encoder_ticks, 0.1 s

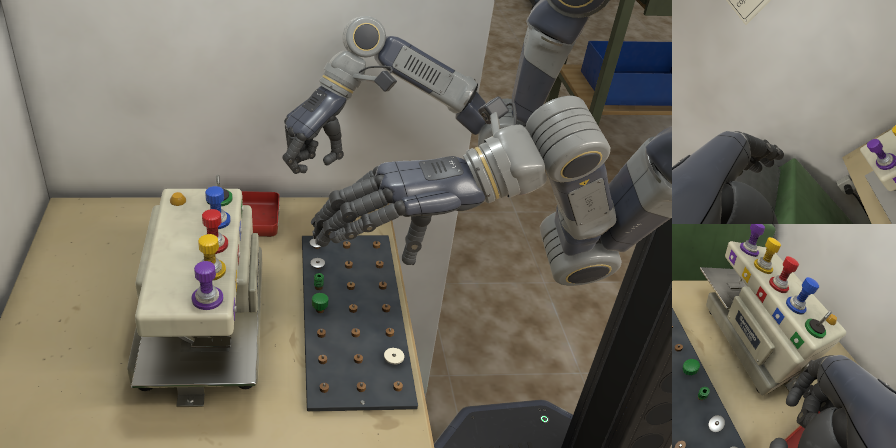R joints 34 17 -16 101 33 -90 -32, 470 -238 943, -5 10 -99, 90 43 0, 19, tips 17 23 106, 17 71 108, 7 43 74, -10 40 66, -21 39 60. L joints -55 29 60 136 -9 -84 -22, 467 191 1138, 47 0 -88, -88 -1 -47, 96, tips 15 12 123, 21 -106 124, 4 -106 125, -13 -107 122, -28 -104 102. Torso joints 667. Base. Camera 610 819 1661, -13 -78 -62, -99 14 4
2432,2237,1861,3197,2420,1020,1684,19,17,23,106,17,71,108,7,43,74,-10,40,66,-21,39,60,1419,2375,2730,3594,1942,1087,1798,96,15,12,123,21,-106,124,4,-106,125,-13,-107,122,-28,-104,102,667,0,0,2048

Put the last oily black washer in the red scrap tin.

2399,2328,1862,3195,2436,961,1763,19,17,23,106,17,71,108,7,43,74,-10,40,66,-21,39,60,1420,2375,2730,3594,1942,1087,1798,96,15,12,123,21,-106,124,4,-106,125,-13,-107,122,-28,-104,102,667,0,0,2048
